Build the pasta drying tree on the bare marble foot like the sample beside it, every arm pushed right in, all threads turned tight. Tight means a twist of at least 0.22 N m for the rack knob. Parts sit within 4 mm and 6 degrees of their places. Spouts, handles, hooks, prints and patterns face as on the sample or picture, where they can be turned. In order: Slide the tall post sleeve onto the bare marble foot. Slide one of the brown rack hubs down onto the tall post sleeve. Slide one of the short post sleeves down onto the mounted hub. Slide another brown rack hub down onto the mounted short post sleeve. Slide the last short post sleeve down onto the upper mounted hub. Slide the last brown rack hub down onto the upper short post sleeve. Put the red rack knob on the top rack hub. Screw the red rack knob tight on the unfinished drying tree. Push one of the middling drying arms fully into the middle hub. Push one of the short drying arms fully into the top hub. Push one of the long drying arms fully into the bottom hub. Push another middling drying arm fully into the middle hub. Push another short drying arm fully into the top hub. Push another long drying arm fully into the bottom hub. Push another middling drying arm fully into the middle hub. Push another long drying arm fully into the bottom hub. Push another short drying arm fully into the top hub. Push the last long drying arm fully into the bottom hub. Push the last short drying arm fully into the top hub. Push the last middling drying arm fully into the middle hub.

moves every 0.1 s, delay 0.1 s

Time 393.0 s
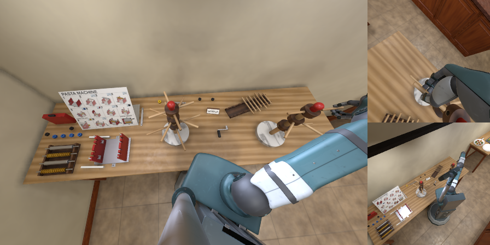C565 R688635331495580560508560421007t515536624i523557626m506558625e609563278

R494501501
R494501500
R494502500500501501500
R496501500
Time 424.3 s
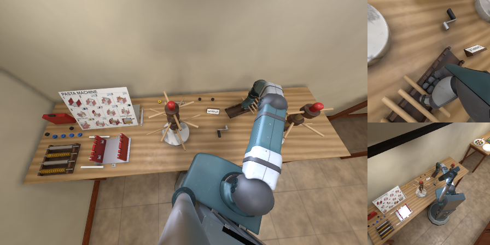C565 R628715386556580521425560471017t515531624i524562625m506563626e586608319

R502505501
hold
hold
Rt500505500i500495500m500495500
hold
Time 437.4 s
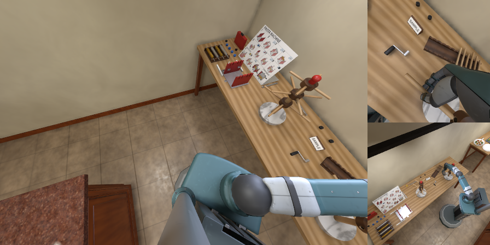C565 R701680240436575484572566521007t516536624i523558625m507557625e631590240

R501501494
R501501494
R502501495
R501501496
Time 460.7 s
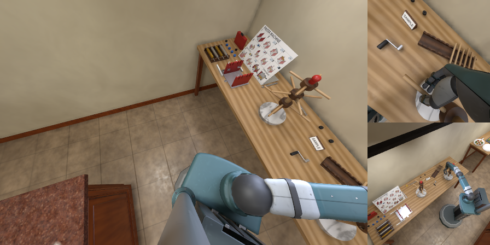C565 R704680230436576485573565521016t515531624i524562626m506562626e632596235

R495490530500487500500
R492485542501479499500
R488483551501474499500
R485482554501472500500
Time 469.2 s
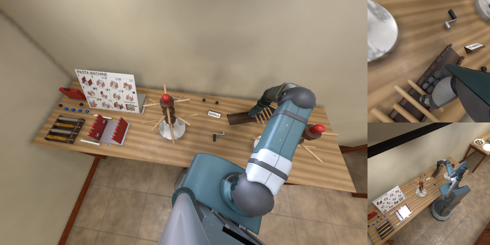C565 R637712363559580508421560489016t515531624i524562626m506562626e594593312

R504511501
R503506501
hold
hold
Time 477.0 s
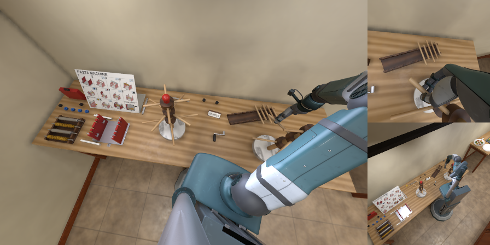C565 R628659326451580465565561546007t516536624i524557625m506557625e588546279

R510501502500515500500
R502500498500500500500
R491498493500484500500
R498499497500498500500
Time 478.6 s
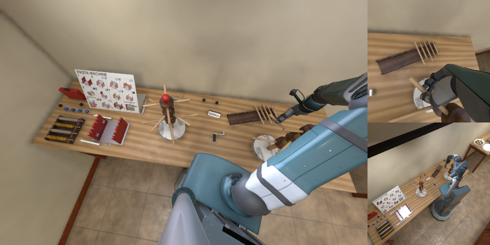C565 R629660325450580466566561544006t516536624i524557625m507557625e588546279

R508503501500514500500
R504501500500502500500
R494496496500486500500
R498498497500497500500
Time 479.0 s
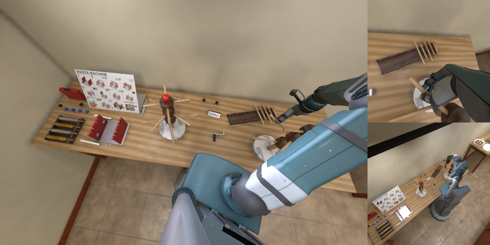C565 R629660325450580466566561544006t516536624i524557625m507557625e588546279

R507504501500513500500
R504501500500503500500
R494496496500487500500
R498499497500497500500
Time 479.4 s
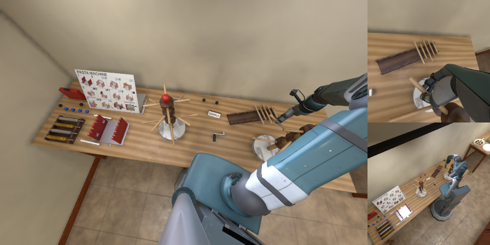C565 R630660325450580467566561544006t516536624i524557625m507557625e588546278

R507504501500512500500
R504501500500502500500
R494495496500487500500
R498498497500497500500t499523491m499489495
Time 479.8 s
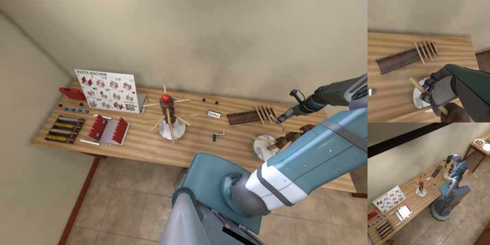C565 R630660325450580466566561544006t517536624i524557625m507557625e588546278

R507504501500512500500
R504502500500502500500
R494495495500488500500
R497498497500497500500
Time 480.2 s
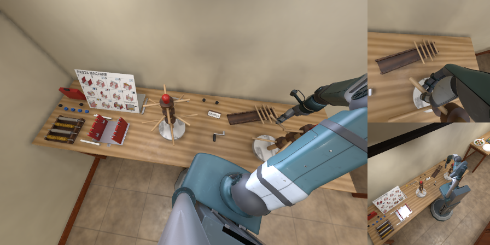C565 R630660325450580466566561544006t516536624i524557625m507557625e588546278

R507504501500511500500
R504502500500502500500
R495496496500488500500
R498498497500497500500
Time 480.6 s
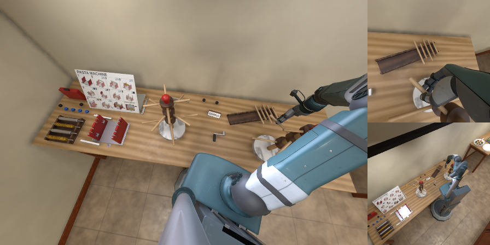C565 R630660325450580466566561544006t516536624i524557625m507557625e588546278

R506504500500511500500
R503501499500503500500
R495496496500489500500
R498498497500497500500
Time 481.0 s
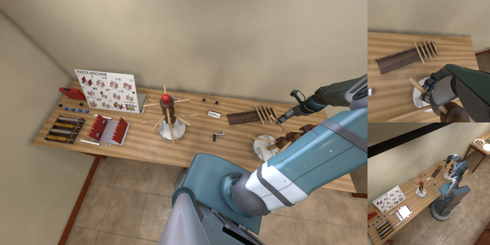C565 R630660324449580467567560544006t516536624i524557625m507557625e588546278

R506504501500510500500
R504501500500502500500
R496496496500489500500
R497498497500496500500
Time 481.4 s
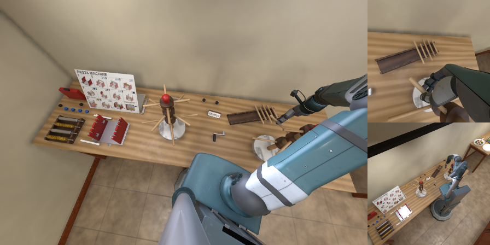C565 R630659324451580465565560546006t516536624i524557625m507557625e588545278

R505503500500509500500
R506503501500507500500
R500500499500498500500
R497498497500495500500
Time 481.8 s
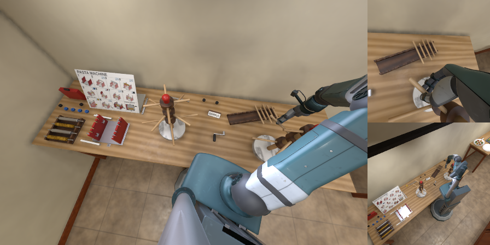C565 R631660324448580469568561541006t516536624i524557625m507557625e589546278

hold
hold
hold
R499498498500497500500
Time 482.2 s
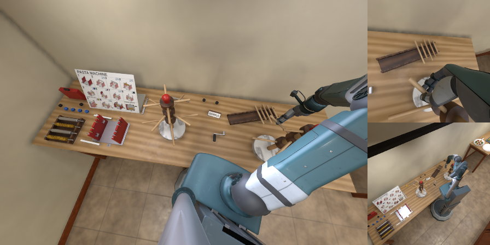C565 R631660324449580467567561543006t516536624i524557625m507557625e589546278

R498498497500495500500
R503501498500502500500
R507504500500509500500
R502501498500501500500
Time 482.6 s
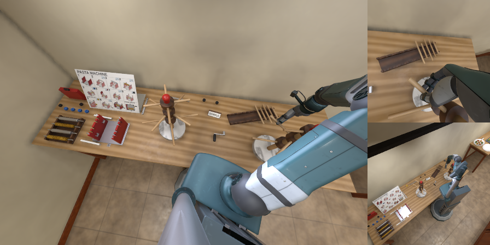C565 R631660324449580468567560542006t516536624i524557625m507557625e589546278

R496496495500490500500
R499499497500497500500
R506503500500508500500
R503501499500502500500
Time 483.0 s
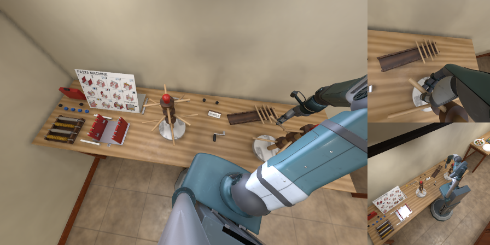C565 R631660324449580467567560543006t516536624i524557625m507557625e589546278

R497497496500491500500t498524490m499490495
R499499496500498500500
R505503499500508500500
R503501498500501500500
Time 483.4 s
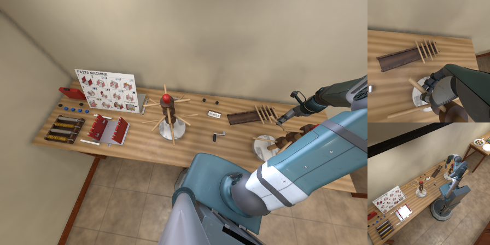C565 R631660324449580467567560543006t516536624i524557625m507557625e589546278

R497497496500491500500
R499499497500498500500
R505502499500508500500
R504501499500502500500
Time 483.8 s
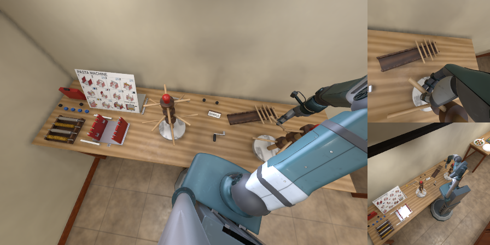C565 R631660324449580467567560543006t516536624i524557625m507557625e589546278

R498497496500492500500
R499499497500498500500
R505502499500507500500
R503501498500501500500
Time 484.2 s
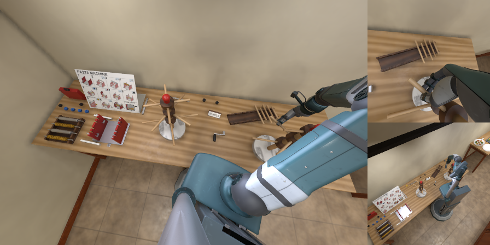C565 R631660323449580467567560543006t515536624i524557625m507557625e589545278

R498497496500492500500
R500499497500498500500
R505502499500507500500
R503501498500501500500
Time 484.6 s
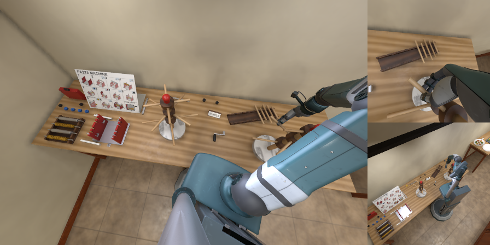C565 R632660323449580467567560543006t515536624i524557625m507557625e589546278

R498498496500492500500
R500499497500498500500
R505502499500507500500
R503500498500501500500
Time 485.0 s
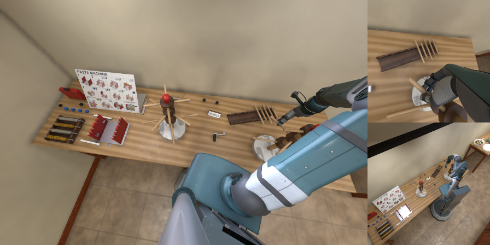C565 R632660323449580467567560543006t515536624i524557625m507557625e589546278

R498497496500492500500
R500499497500498500500
R505502499500507500500
R503501498500501500500
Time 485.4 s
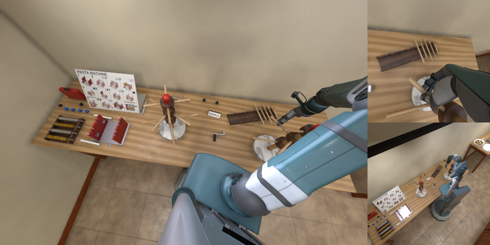C565 R632659323449580467567560543006t515536624i524557625m507557625e589545278

R498498496500493500500
R500499497500498500500
R505502499500507500500
R503500498500501500500
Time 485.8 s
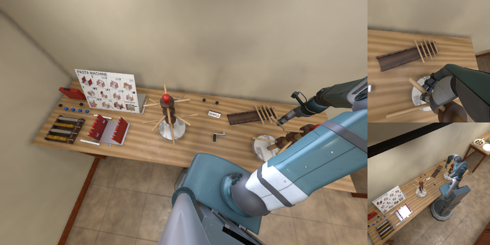C565 R632660323449580467567560543006t515536624i524557625m507557625e589545278

R498497496500492500500
R500499497500498500500
R505502499500507500500
R503501498500501500500
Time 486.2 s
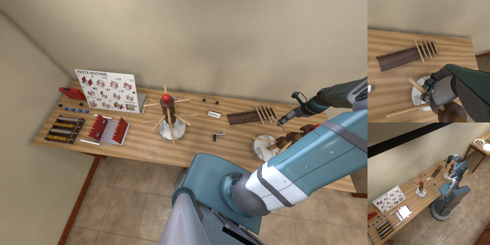C565 R632659323449580467567560543006t515536624i524557625m507557625e589545278

R498498496500493500500
R500499497500498500500
R505502499500506500500
R503501499500502500500
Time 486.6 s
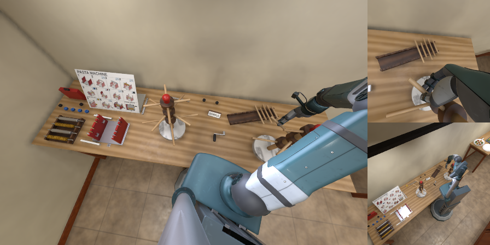C565 R632660322449580467567560543006t515536624i524557625m507557625e589545278

R499498497500494500500
R498498496500495500500
R501499497500501500500
R503500499
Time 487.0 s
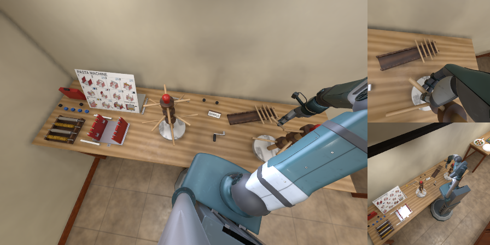C565 R632659322450580466566560545006t515536624i524557625m507557625e589545277

Rt500524490
R502500498
hold
R501500498
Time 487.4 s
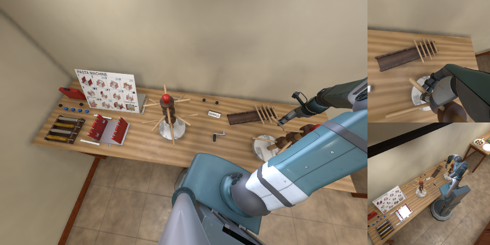C565 R632660322449580467567561544006t515536624i524557625m507557625e589546277

R500499497500498500500
R500498497500497500500
R502500498500502500500
R505502499500506500500
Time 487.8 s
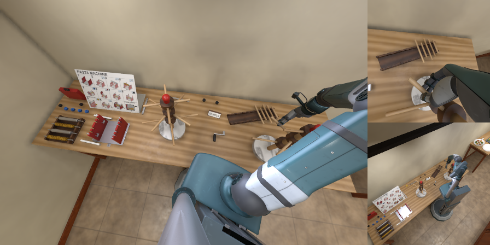C565 R632659322450580466566561544006t515536624i524557625m507557625e589545277

R502500498500500500500
R498497496500493500500
R500499497500498500500
R505502498500506500500
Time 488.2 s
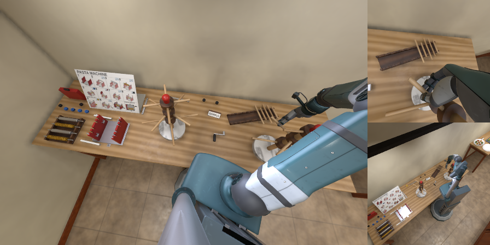C565 R632659322450580466566561545006t515536624i524557625m507557625e589545277

R503500498500501500500
R498497496500493500500
R500499497500498500500
R505502499500506500500
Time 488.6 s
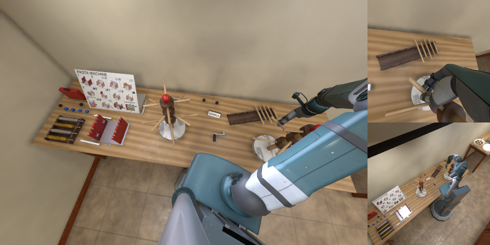C565 R632659321450580466566561545006t516536624i524557625m507557625e589545277

R503501498500501500500
R498498496500493500500
R500499497500498500500
R504501499500506500500
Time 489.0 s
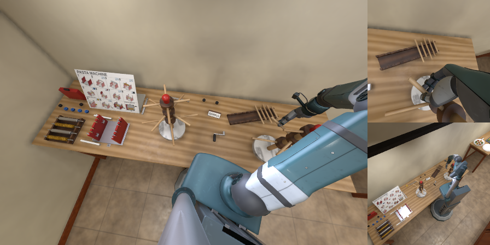C565 R632659321450580465565561545006t516536624i524557625m507557625e589545277

R503500498500501500500
R499498496500494500500
R500499497500499500500
R504501499500506500500
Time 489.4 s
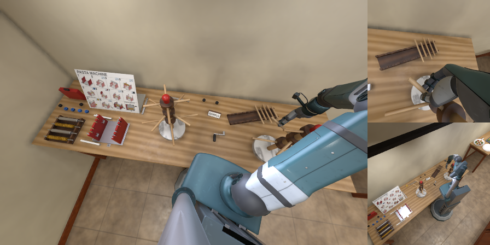C565 R632659321450580466566561545006t516536624i524557625m507557625e589545277

R503500498500500500500
R499498496500493500500
R500499497500498500500
R504501498500505500500
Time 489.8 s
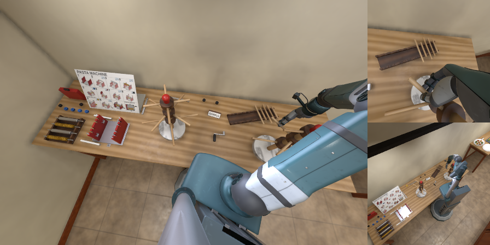C565 R632659321450579465566561545006t516536624i524557625m507557625e589545277

hold
R501500498500498500500
hold
R500499497
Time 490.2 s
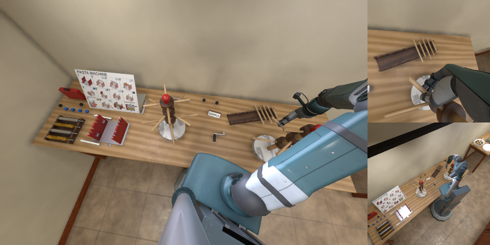C565 R632660321449579467567561543006t516536624i524557625m507557625e590546277

hold
hold
R500499497500498500500
R500498497500497500500
R502500498500501500500
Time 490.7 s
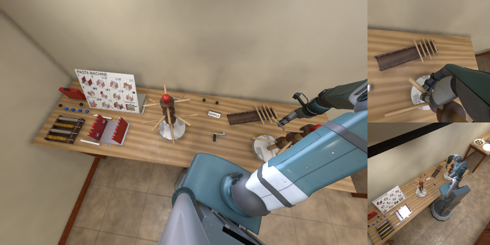C565 R632660321450579466566561544006t516536624i524557625m507557625e589545277

R504502499500506500500
R502500498500500500500
R498497497500493500500
R500499498500498500500
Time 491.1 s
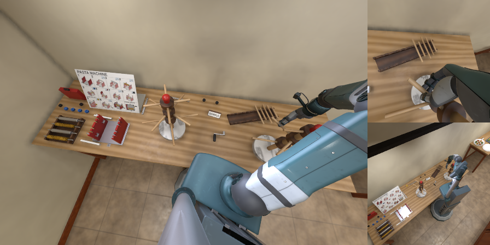C565 R633660321449579467567561543006t516536624i524557625m507557625e590546277

R504501499500505500500
R503501499
R501500498500498500500
R500499498
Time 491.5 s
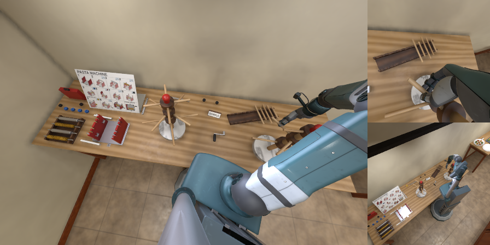C565 R633660321448579468568561542006t516536624i524557625m507557625e590546277

R500499498
hold
hold
R499499498500497500500
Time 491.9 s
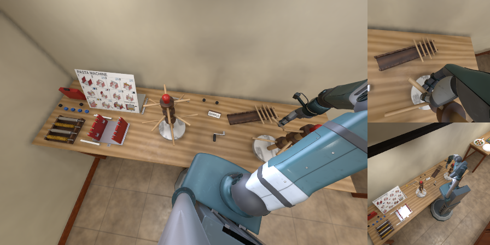C565 R632660321449579467567561543006t516536624i524557625m507557625e590546277

R498499499500496500500t500519493i498491497m499493497
R498499499500497500500t500506498i499497499m500497499
Rt500499500i500501500m500501500
R500500499t500497500i500503500m500503500
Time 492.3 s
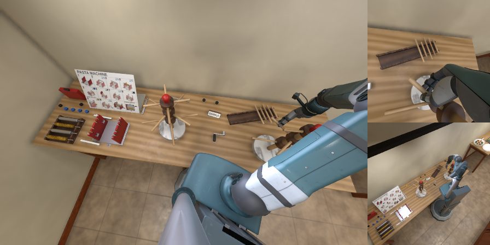C565 R632659321450579465565561546008t516535624i524558626m507558626e589545277

Rt500496500i500504500m500504500
hold
Rm500503500
hold
R500499501
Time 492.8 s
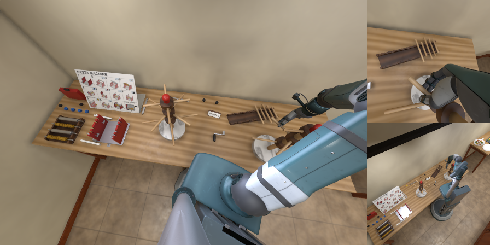C565 R632660321450579465565561546016t516531624i524562626m507562626e589545277

R499497506m499500500
R497495511i499500500
R497495514500497500500
R499496515500492500500t499500500
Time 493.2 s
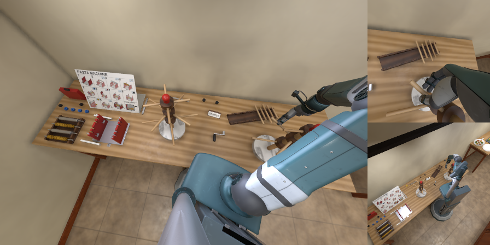C565 R631658324451579464565561546017t516531624i524562626m506563626e588545278

R503498518500483500500
R507501520500474500500
R508504519500470500500
R508508516500469500500
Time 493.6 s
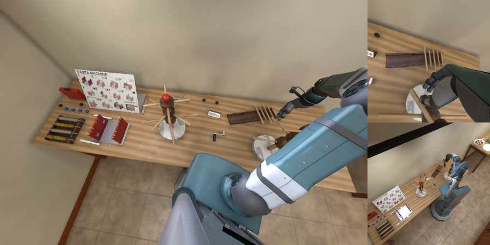C565 R633658332464579451547561564017t515531624i524562626m506563626e589549283

R507511514500469500500
R505514513500469500500
R504517513500469500500
R503519513500470500500
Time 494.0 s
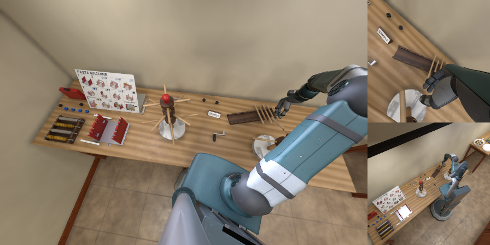C565 R637663337490579440512561578017t515531624i524562626m506563626e592556289

R501521514500470500500
R501524514501469500500
R501526514501469500500
R500526515501469500500
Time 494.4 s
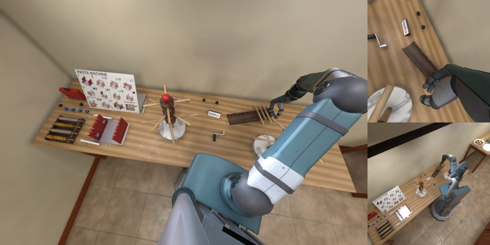C565 R639673344518580442475561576017t515531624i524562626m506563626e594563296

R500525514501469500500
R501523514500469500500
R502522513500469500500
R503521513501470500500
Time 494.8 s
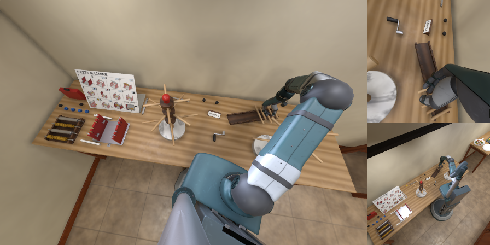C565 R641684351542580457443560556017t515531624i524562626m506563626e594572302

R503519513501469500500
R503518513500469500500
R503519513500469500500
R504520513501470500500
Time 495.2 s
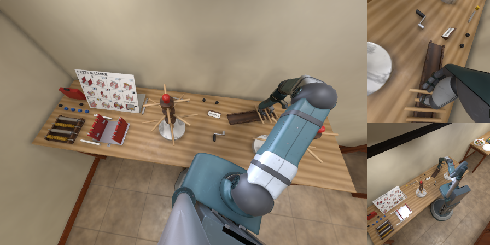C565 R643693357557580481424560524017t515531624i524562626m506563626e595579306

R504523513501470500500
R503525512500473500500
R501521508500482500500
R500513503501492500500
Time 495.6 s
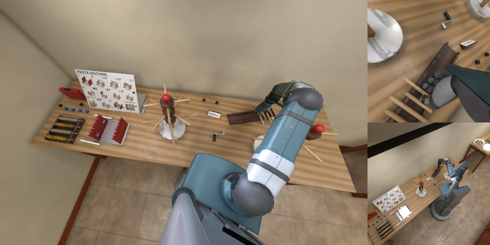C565 R644703364559580505420560491017t515531624i524562626m506563626e596588309

R500506500
hold
R500500500500500500500
hold
hold
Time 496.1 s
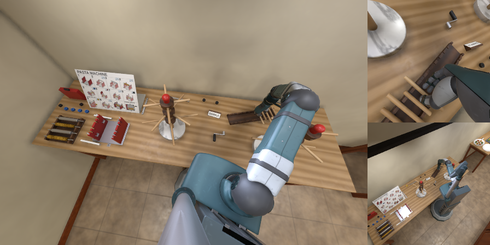C565 R644705364559580508421560488017t515531624i524562626m506563626e596591310

hold
R500505500
R500511500500499500500
R500515500
R501517501
